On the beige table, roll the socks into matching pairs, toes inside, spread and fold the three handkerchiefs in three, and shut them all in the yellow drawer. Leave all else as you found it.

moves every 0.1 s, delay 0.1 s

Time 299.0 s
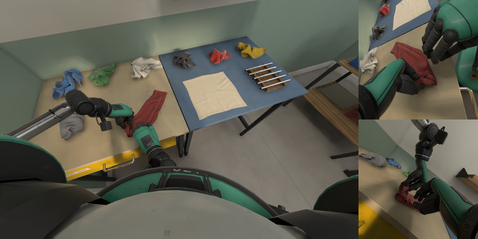C561 R460619297466579551456439565005t515537624i521557625m504557625r487557621l473560609e566601224 L441623310481596482430474433003t515468626i517449625m504450626r487453621l472452610e380559237 E505557

L508502506489503512500
L510503506489503513500
L510504506489503513500
L510506507489503513500
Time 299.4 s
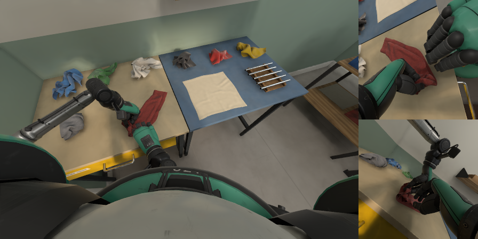C561 R460619298466579551456439565005t515537624i521557625m504557625r487557621l473560609e566601224 L443623312464588468435452441003t515468626i517450625m504451626r487453621l472452610e386568250 E505557

L509507507489503513500
L509508506489503513500
L508508505490503512500
L506505503494502508500
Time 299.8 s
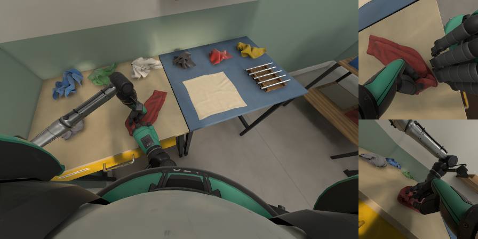C561 R460619297466579551456439565005t515537624i521557625m504557625r487557621l473560609e566601224 L446626314448574457443432453003t515468626i517450625m504451626r487453621l472452610e398577263 E505557

hold
L500500500
hold
hold
